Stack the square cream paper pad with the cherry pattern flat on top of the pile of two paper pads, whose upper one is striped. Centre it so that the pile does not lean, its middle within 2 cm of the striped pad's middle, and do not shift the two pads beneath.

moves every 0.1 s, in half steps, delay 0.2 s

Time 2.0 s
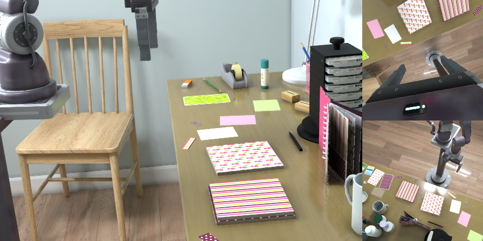C520 R477585591500600500491500400110e431480571

hold
R504504500501502498500
R513510501503506497460
R527520504507514494460
R541532506510522492460
R558546507513528486500
R573556509517536481460
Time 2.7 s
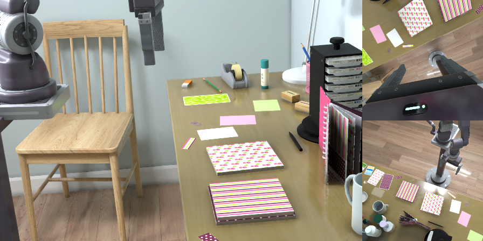C520 R482589592504600505481505402107e436481573

R584562510520540480460
R591566508521544479460
R593568509522544477460
R591566508522544477474
R589564508521544479500
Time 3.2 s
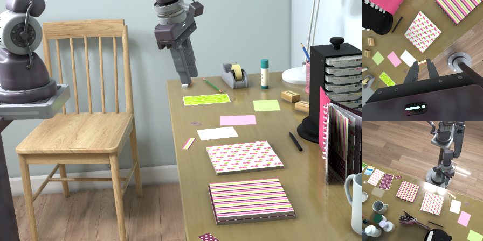C520 R505607594525595516450527418005e454491579

R589564508521544479500
R589564508521544479500
R592566507522544477500
R590566506522544477500
R585564506521542479500
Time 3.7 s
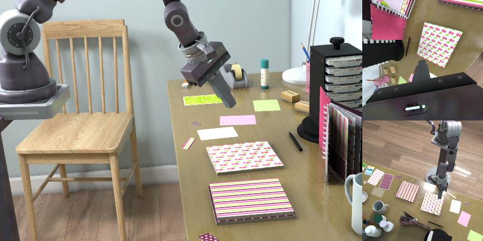C520 R529625596550585518430552451000e475510581

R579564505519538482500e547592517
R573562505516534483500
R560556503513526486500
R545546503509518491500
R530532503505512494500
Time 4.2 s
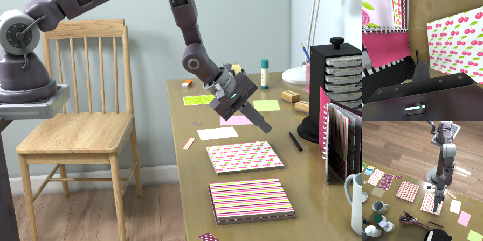C520 R549642596567573510428568485000e487534584

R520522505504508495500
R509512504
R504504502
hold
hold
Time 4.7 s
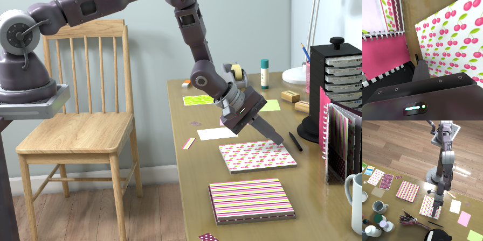C520 R554647597570571508430571492000e489541585

hold
R495498496500502500500
R489494491500504500500
R480492480500506500500
R475494473500508500500
R472500470500510500500
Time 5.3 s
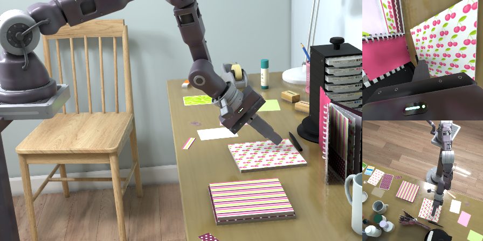C520 R552646594570571506429571493000e488540585

R474506471500510500500
R481508478500508500500
R488508488
R492504494
hold
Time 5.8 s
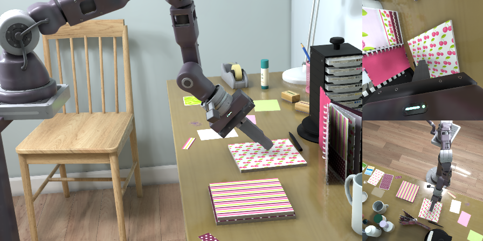C520 R546647588571571502429571499000e489539582

hold
hold
R500504500
R500508500
R500510500
R500512500
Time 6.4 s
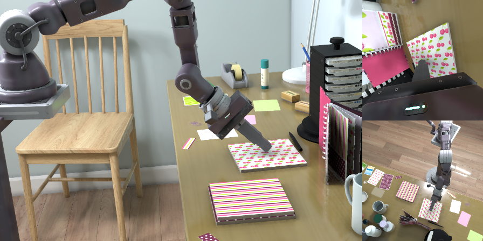C520 R546648588571571502429571499000e489540582

R500512500
R500500500
hold
hold
hold
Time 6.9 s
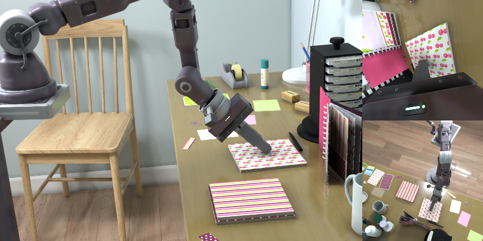C520 R546649588571571502429571499000e490541582

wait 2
R498504499
R496506498
R487506494
R478508490
R483508494
hold
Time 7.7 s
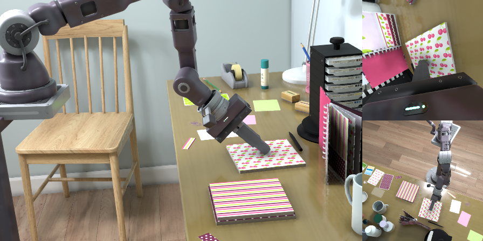C520 R543649587571570502430571499000e490541581

hold
R488508497499498502500
R477508492499494502500
R460508486500488504500
R448508483500484504500
R441508480499480502500
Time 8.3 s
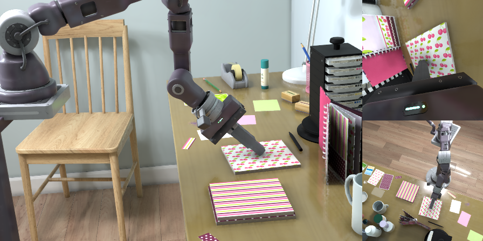C520 R540649586572570504430572496000e491541579

R437508480499478502500
R437508480498478504500
R437508480498478504500
R435508479500478504500
R435508479500480504500e509522471
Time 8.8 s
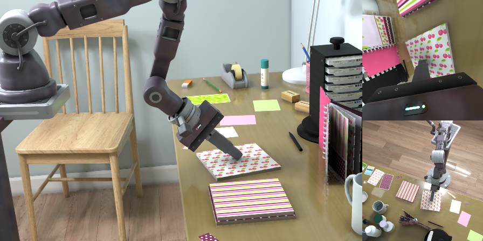C520 R524649580570570517432572483000e493543569

R437508480499480502500
R437508480499478502500
R437506480498478504500
R438508481498482505500e505526450
R448516483498488505500e493524361
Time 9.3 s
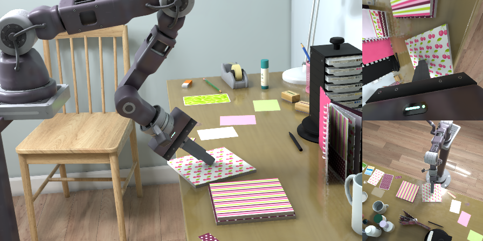C520 R506649575565569531437572470000e495550559

R473504492499492502500e461520267
R485498495500492500500e426534262
R492490499503490497500e404550300
R493480497508488493500e378564324
R492474494514486484540e359566346
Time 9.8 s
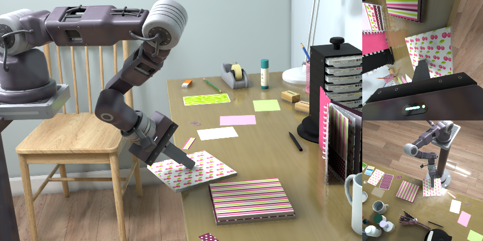C520 R497649572562570537440572464000e483559510

R491474491518482480500e368550385
R489476491520480476500e389528421
R484480491520480476500e405518443
R481482489520482476500e423512461
R473490481517490477500e453510478
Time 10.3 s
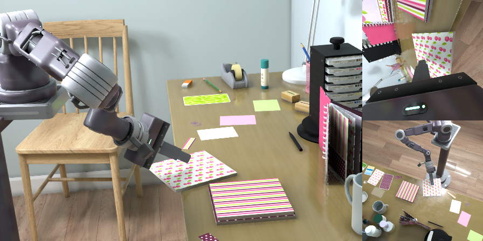C520 R494643571565553554459585467017e451571482

R465494475516502479500e477518492
R458496472516514479500e483536499
R454500470516520479524e482556505
R460510471516522479500e484572510
R471524478515520482500e485580518
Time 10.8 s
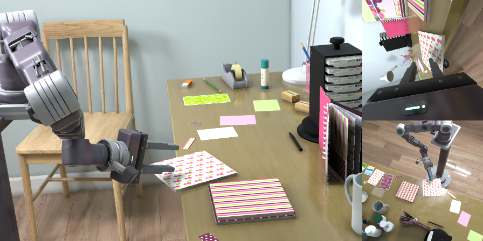C520 R485641564574530560477595481040e443578480

R483528488511514485500e491568520
R494526495505508489500e496548518
R498518499502504495500e501528512
hold
hold
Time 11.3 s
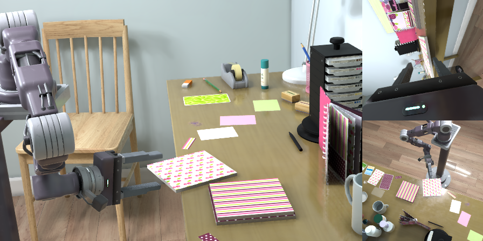C520 R479647560584513552489599493064e440594484

R505500504500504500500e506508505
R507500510500508500500e511518514
R509502513499510502500e514522517
R511502514499510502500e514522517
R508500510500506500500e517516516
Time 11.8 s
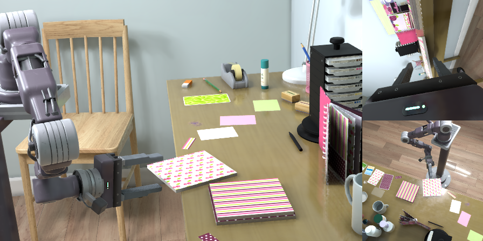C520 R480647562586513549489599494064e443597486

R506500505e518508513
R504500502500502500500e512504508
hold
hold
R499500502500500500460
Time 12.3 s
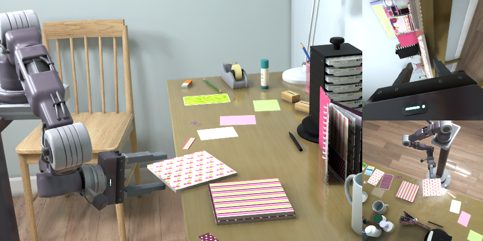C520 R482647563588513545488599494064e446599489

R499500502500500500460e507500503
R500500500500500500460e515498507
hold
R501500498500500500460
R500498500500500500474
